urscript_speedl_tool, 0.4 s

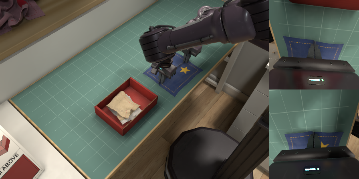R 296 966 950, 0 100 -1, 75 0 -66, 2. L 159 966 807, 0 100 0, -75 0 66, 3. Base. Camera 979, 2 79 61, 100 -3 0

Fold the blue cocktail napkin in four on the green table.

speedl(in_tool([-0.001, -0.003, -0.046, 0.00, 0.00, 0.00]), a=5) # right
rq_move(255) # right
speedl(in_tool([0.001, 0.002, -0.046, 0.00, 0.00, 0.00]), a=5) # left
rq_move(242) # left
set_base([0.000, 0.000, 0.000])
